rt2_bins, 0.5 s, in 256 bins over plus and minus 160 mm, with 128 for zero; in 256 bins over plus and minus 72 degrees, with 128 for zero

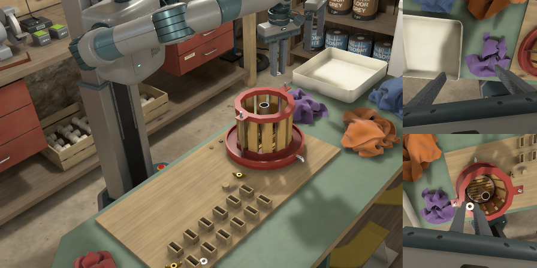R 658 5 289, -1 -1 -100, -57 -82 1, 19. L 666 341 257, 0 0 -100, 0 -100 0, 128. Base. Camera 1143 -1193 967, -46 68 -58, 86 51 -9

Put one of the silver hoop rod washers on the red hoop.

0 131 155 117 128 128 131 255 128 128 128 128 128 128 0 128 128 128
